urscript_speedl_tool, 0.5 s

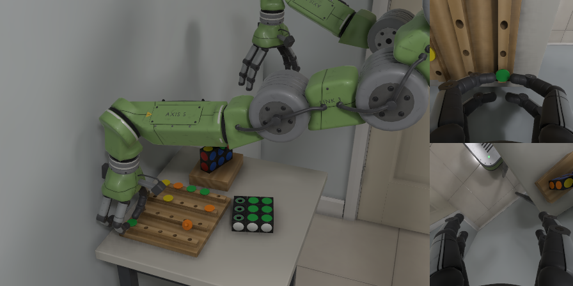R 132 552 1239, 0 100 0, -88 0 -48, 126, tips 18 -74 147, 18 74 147, -18 74 147, -18 -74 147. L -211 711 857, -12 99 5, -39 0 -92, 20, tips 18 20 131, 18 -16 131, -18 -15 131, -18 15 130. Base. Camera 1518, -1 52 86, 100 2 0

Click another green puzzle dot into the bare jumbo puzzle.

speedl(in_tool([0.000, 0.000, 0.000, 0.00, 0.00, 0.00]), a=5) # right
rq_move(0) # right
set_thumb([0.000, 0.000, 0.000]) # right
set_index([0.000, 0.000, 0.000]) # right
set_middle([0.000, 0.000, 0.000]) # right
set_ring([0.000, 0.000, 0.000]) # right
speedl(in_tool([0.000, -0.001, 0.000, 0.00, 0.00, 0.00]), a=5) # left
rq_move(250) # left
set_thumb([0.000, -0.011, -0.001]) # left
set_index([0.000, 0.012, -0.004]) # left
set_middle([0.000, 0.013, -0.005]) # left
set_ring([0.000, -0.012, -0.005]) # left
set_base([0.000, 0.000, 0.000])
